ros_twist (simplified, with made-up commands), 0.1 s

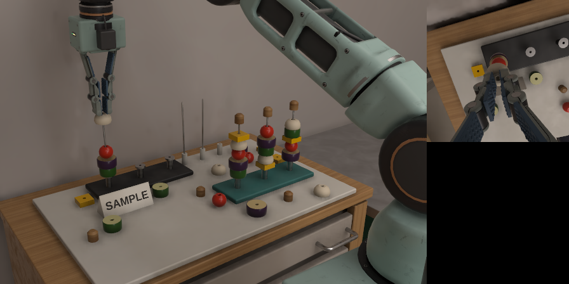R 690 160 216, 6 1 -100, 6 -100 0, 9. Base. Camera -242 476 517, 78 -50 -37, -54 -84 0

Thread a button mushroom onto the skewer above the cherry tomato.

twist: {linear: {x: -0.004, y: 0.000, z: -0.084}, angular: {x: 0.00, y: 0.00, z: 0.00}}
gripper: {position: 0.010}
cmd_vel: {linear: {x: 0.000, y: 0.000}, angular: {z: 0.00}}
